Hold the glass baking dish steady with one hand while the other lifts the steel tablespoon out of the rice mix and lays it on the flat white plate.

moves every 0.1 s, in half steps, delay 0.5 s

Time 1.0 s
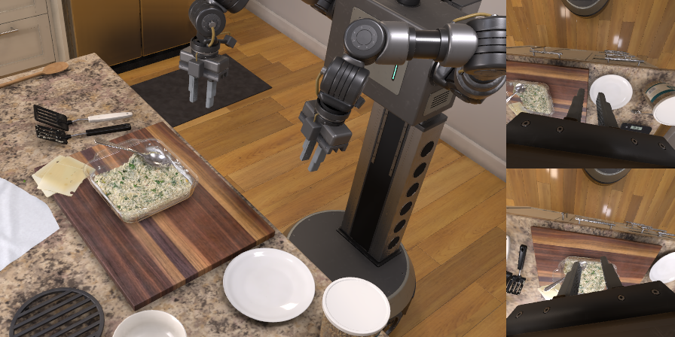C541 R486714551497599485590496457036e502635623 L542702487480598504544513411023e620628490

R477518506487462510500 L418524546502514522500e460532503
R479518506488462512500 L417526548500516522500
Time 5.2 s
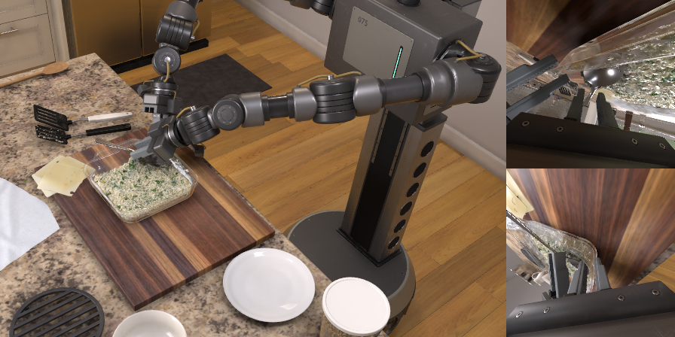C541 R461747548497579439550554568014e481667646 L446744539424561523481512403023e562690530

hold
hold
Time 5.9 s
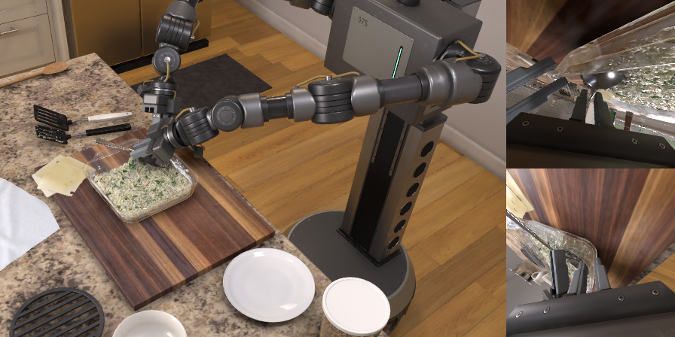C541 R461747548497579439550554568014e481667646 L446745539424561523481512403006e562690530

L497462496
L502438488500498500500
L512430476500496500500
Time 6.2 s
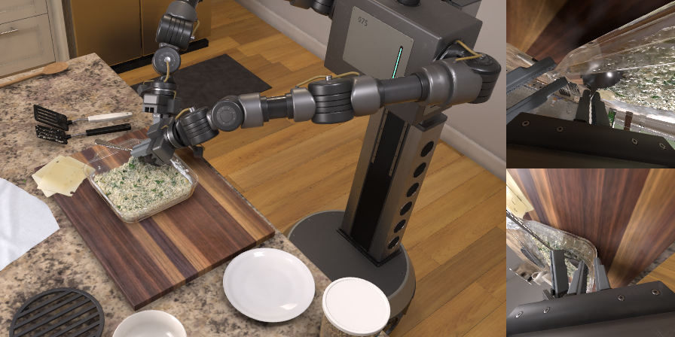C541 R461747548497579439550554568014e481667646 L446745539424561523481512403006e562690530

L536442447500492498500e532424424
R502498500500500500500 L558466422499490496500
L575488404497488496500
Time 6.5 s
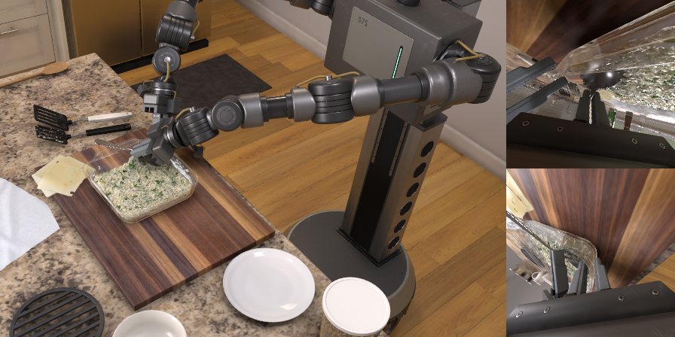C541 R461747548497579439550554568014e481667646 L446743539424561523481512403006e562688530

L581496402497488496500
L581500403497488494500
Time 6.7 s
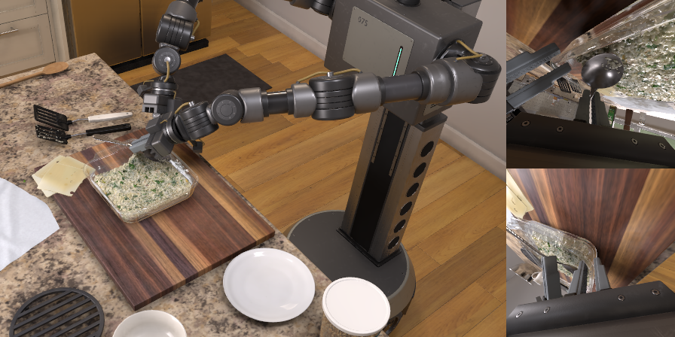C541 R461747548497579439550554568014e481667646 L445739538424561522481512403006e562686530

R500500500 L579502404499486494500e566472418
L579502404499486496500e565472426
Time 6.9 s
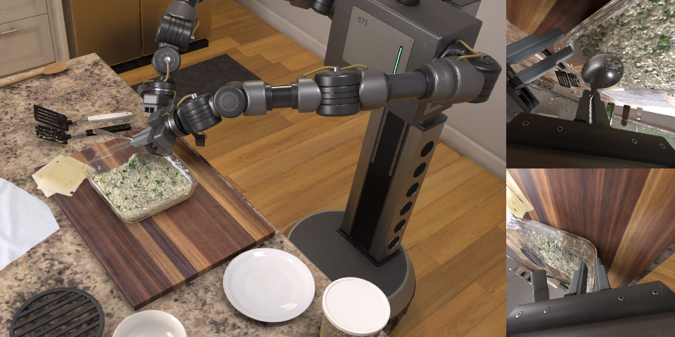C541 R461747548498579439550554568014e481668646 L449732532424562519485512402006e567676518

L579502402497486496500e568476432
L581506402497486494500e569480438
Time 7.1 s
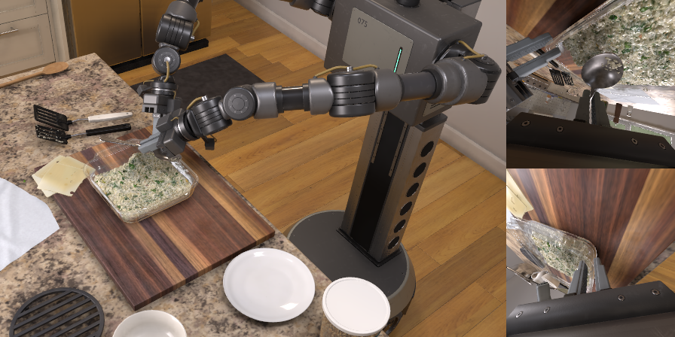C541 R461747548498579439550554568014e481668646 L455731525424562517488511401006e570674513

L579508404497486494500e566486445
L582512405497486494500e570490446
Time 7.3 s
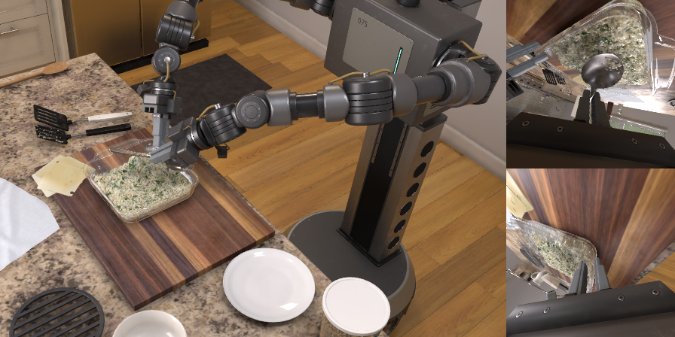C541 R461747548498579439550554568014e481667646 L464731513424564512493511401006e580669499

L584518407497486496500e571492450
L585522411499484496500
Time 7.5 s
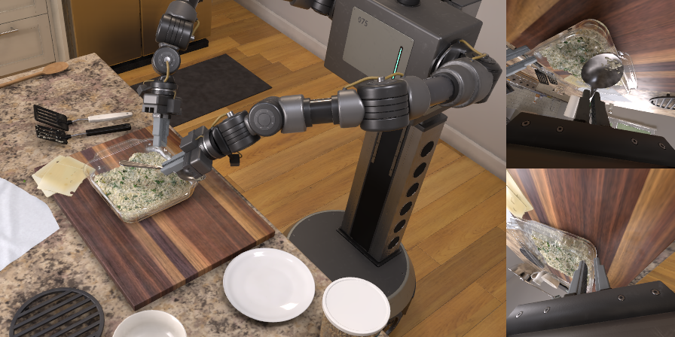C541 R461747548498579439550554568014e481667646 L472731504424565508498510401006e587667492

L587528413499484496500
L587534415497484494500e573526453
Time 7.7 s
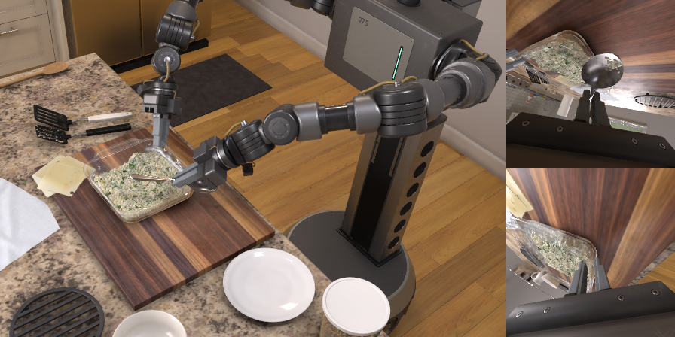C541 R461747548498579439550554568014e481667646 L480732495425566504503509400006e593665487

L588540417497484494500e572528458
L586544421497484494500e567526465
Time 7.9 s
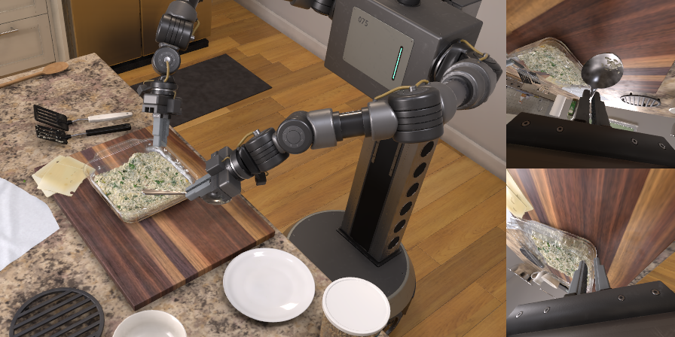C541 R461747548498579439550554568014e481667646 L486733488426567501507508401006e597665484

L585548427497484494500
L579548436497484496500e558536472
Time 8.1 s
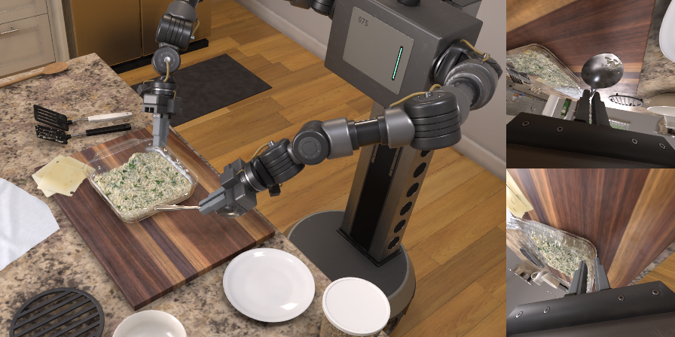C541 R461747548498579439550554568014e481667646 L496735477427568496513508401006e607665477

L570542444497486496500e557536476
L557536454497490496500e542530483
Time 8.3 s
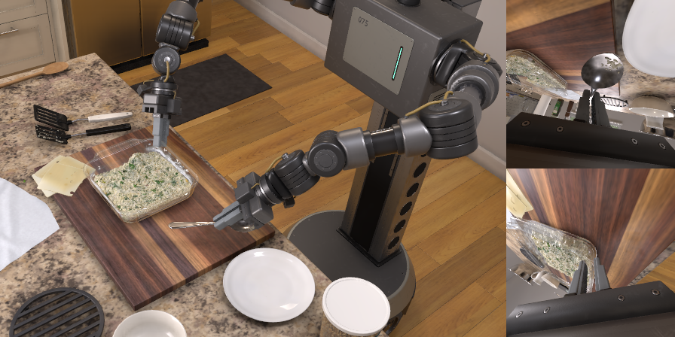C541 R461747548498579439550554568014e481667646 L504739469428569491519507402006e614668473

L543528467499492496500e531514491
L523516482500494498500
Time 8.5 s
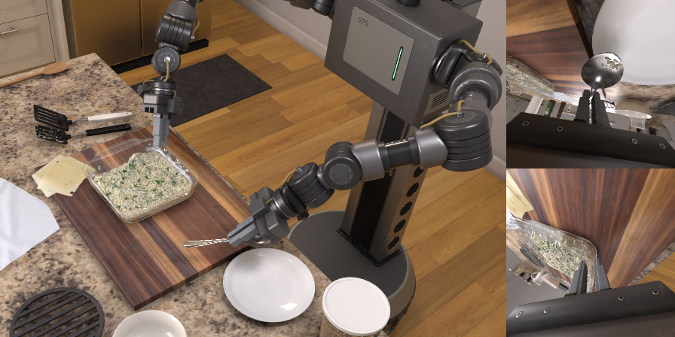C541 R461747548498579439550554568014e481667646 L513743461430570487524505403006e621670470

L509506492
hold
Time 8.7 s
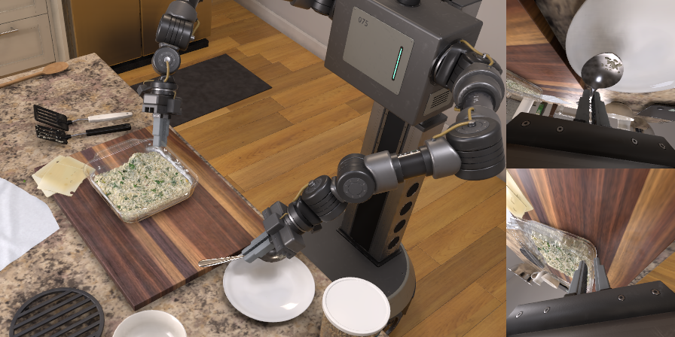C541 R461747548498579439550554568014e481667646 L520748455432571482529504404006e626674468

hold
L500510500
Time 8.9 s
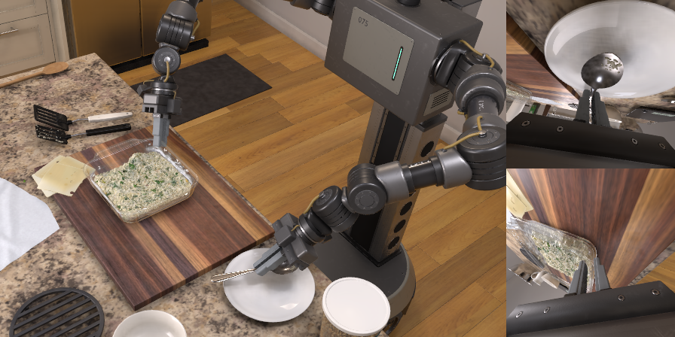C541 R461747548498579439550554568014e481667646 L526751451433572480532503405006e630676467

L500520500
L500524500
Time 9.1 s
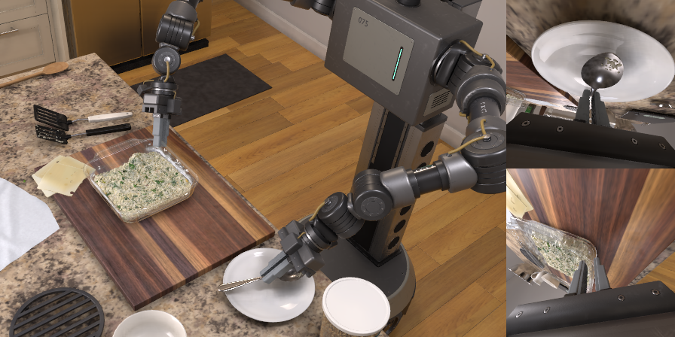C541 R461747548498579439550554568014e481667646 L528753449434572479534503406006e630676466

L500518500
L500512502
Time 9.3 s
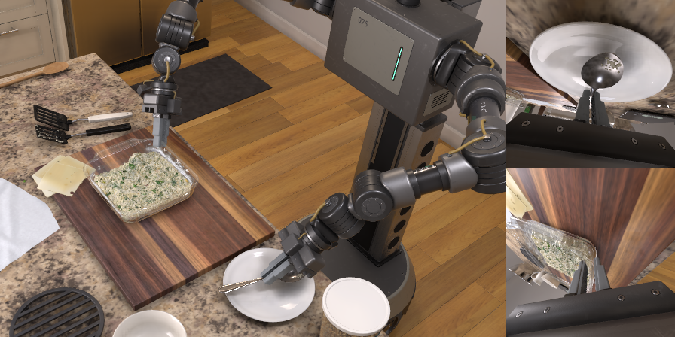C541 R461747548498579439549554568014e481667646 L528753449434572478534503406006e630676466

hold
L500504502500502500500
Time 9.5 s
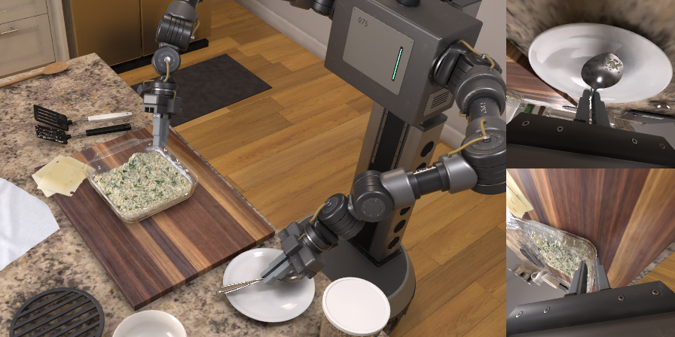C541 R461747548498579439550554568014e481667646 L528755449434572478534503406006e630677466

hold
hold
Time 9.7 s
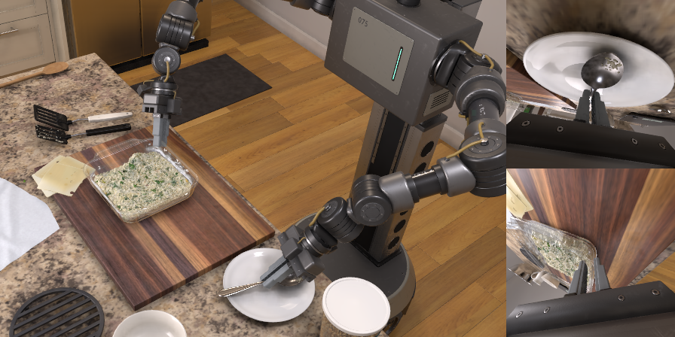C541 R461747548498579439550554568014e481667646 L528757449434572478534503406006e630678466

hold
L500500500500500500500
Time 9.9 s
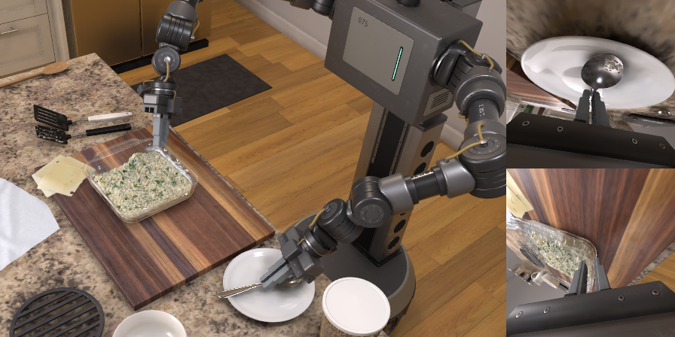C541 R461747548498579439549554568014e481668646 L528757449434572478534503406006e630679466

hold
hold
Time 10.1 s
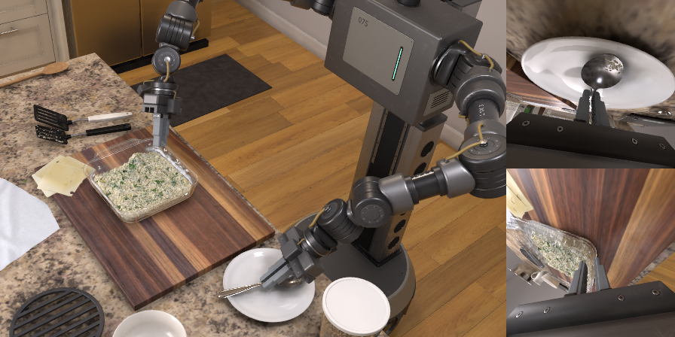C541 R461747548498579439549554568014e481668646 L528757449434572479534503406006e630679466

hold
R500500500498500500522 L500500500500500500519
L500502500
L500504502
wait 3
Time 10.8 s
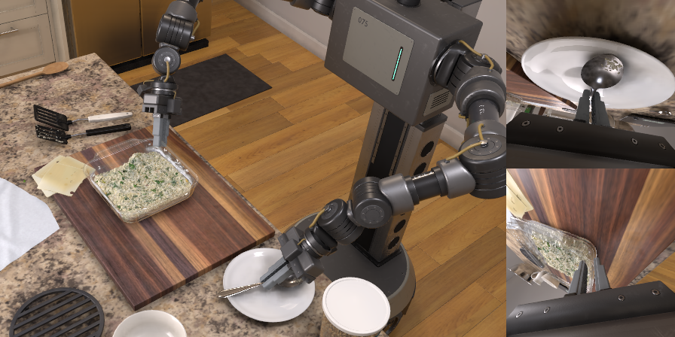C541 R461747548498579439549554568014e481668646 L528757449434572479534503406006e630679466

R500494502 L500492500
R500484512 L500476500
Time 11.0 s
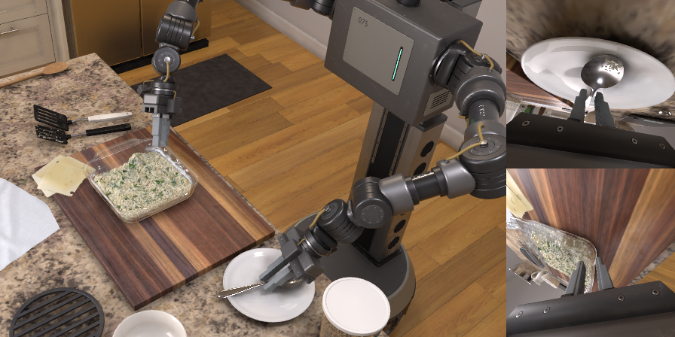C541 R461747548498579439549554568034e481668647 L528757449434572479534503406025e630679466

R502468524 L502450502
R502454536 L507426505
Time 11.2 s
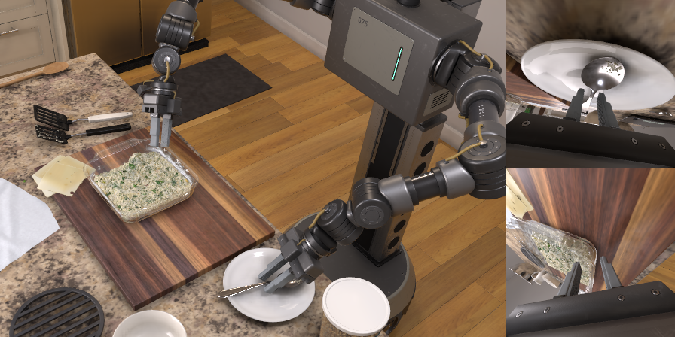C541 R461747548498579439549554568036e481668647 L528757449434572479534503406025e630679466

R504446546 L514412510e523444502
R502446550 L519406515
R503454552 L521414517
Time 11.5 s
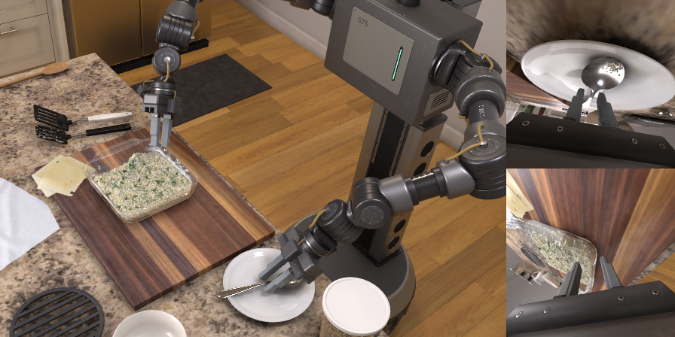C541 R461746548498579439549554568036e481667648 L528757449434572479534503406025e630678466

R502466546 L521430515
R504478534 L514450510
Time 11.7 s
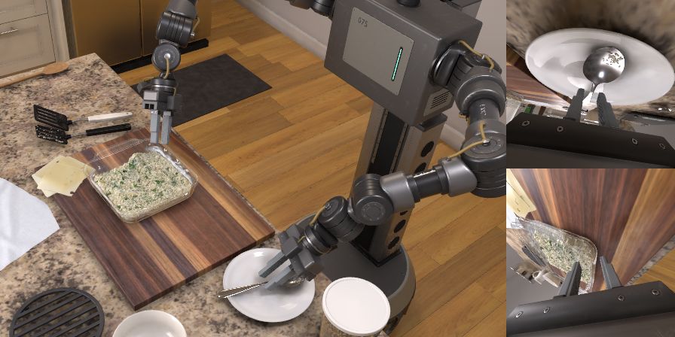C541 R461743551498579438549554568036e481665651 L528752449434572479534503406025e632675466

R501490518 L507474505
hold
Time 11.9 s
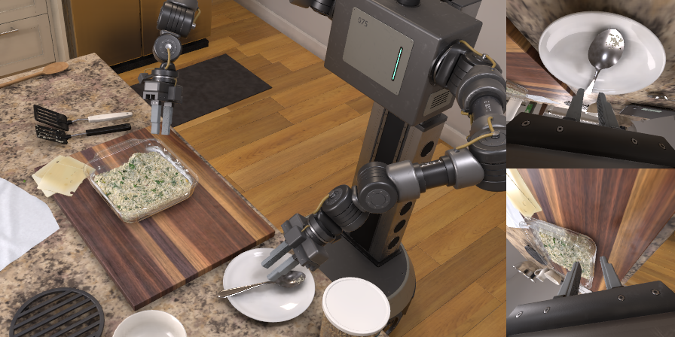C541 R461737555497579438549555568036e481661657 L529743450434572479534503406025e635669466

hold
hold
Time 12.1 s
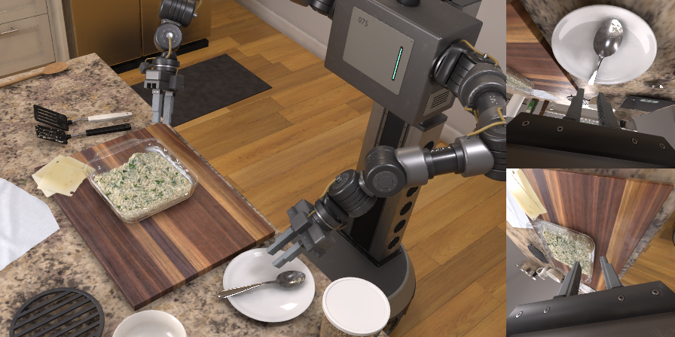C541 R461733560497579438549555568036e482659662 L531734452434572479534503406025e638665467

L500500500
hold
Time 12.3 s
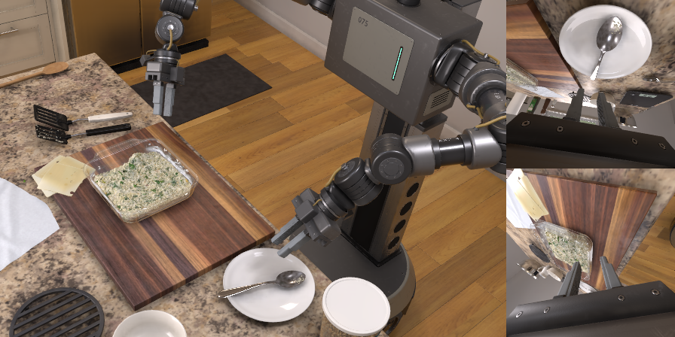C541 R461731563497579438549555568036e482659664 L533730453434572479534503406025e639663467

hold
hold
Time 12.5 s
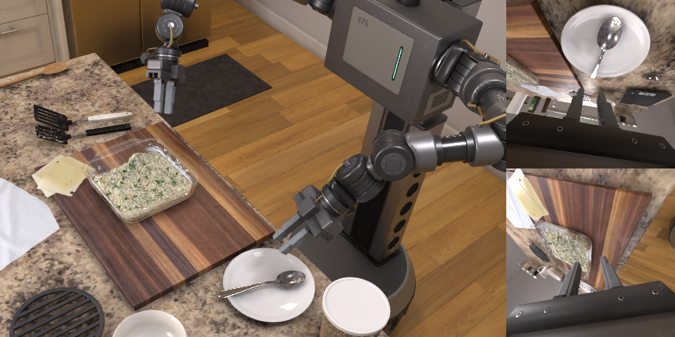C541 R461731564498579438549554568036e482659664 L533730453434572479534503406025e639663467

hold
hold
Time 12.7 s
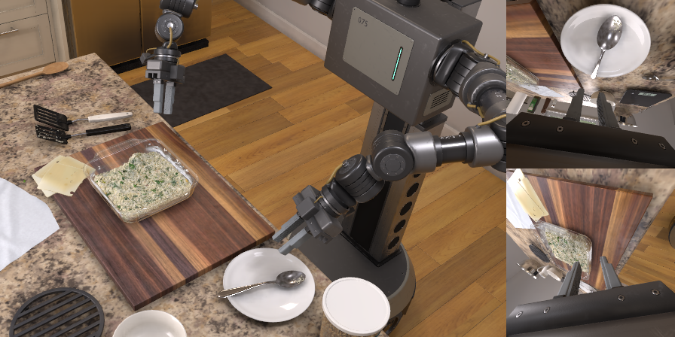C541 R461731564498579439549554568036e482659664 L533730453434572479534503406025e639663467

hold
hold
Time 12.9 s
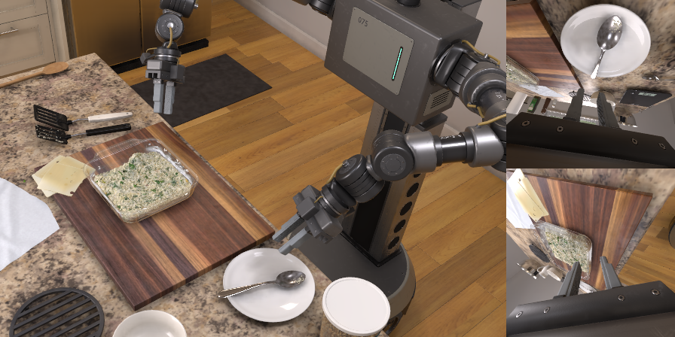C541 R461731564498579438549554568036e482659664 L533730453434572479534503406025e639663467

hold
hold
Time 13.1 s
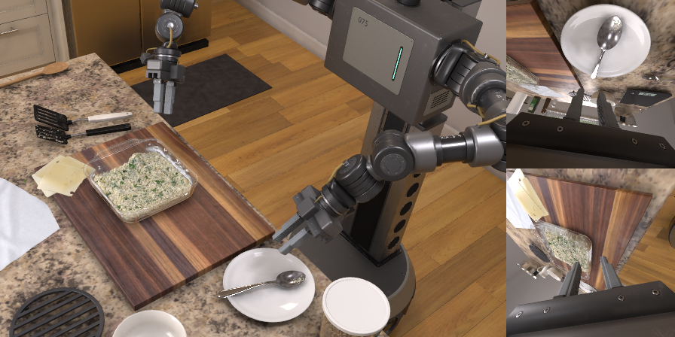C541 R461731564498579438549554568036e482659664 L533730453434572479534503406025e639663467

hold
hold
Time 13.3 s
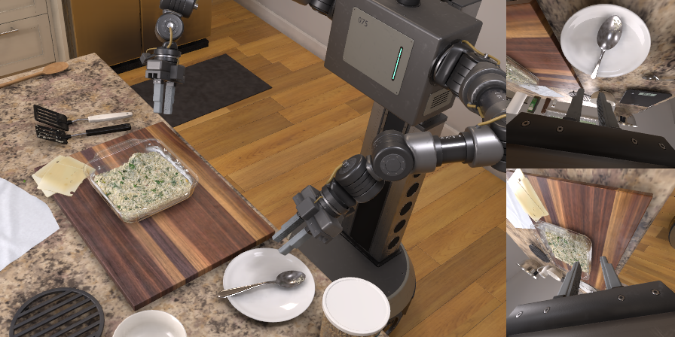C541 R461731564498579438549554568036e482659664 L533730453434572479534503406025e639663467

hold
hold
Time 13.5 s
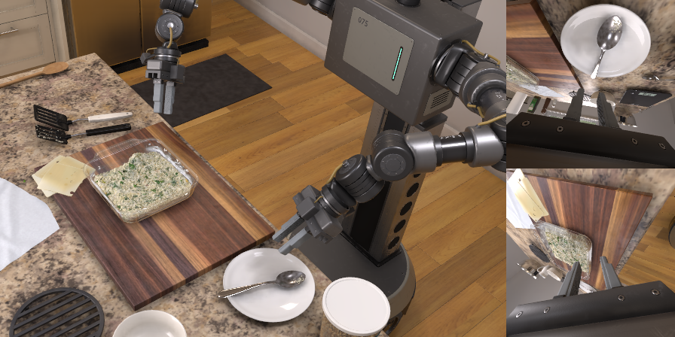C541 R461731564498579438549554568036e482659664 L533730453434572479534503406025e639663467

done
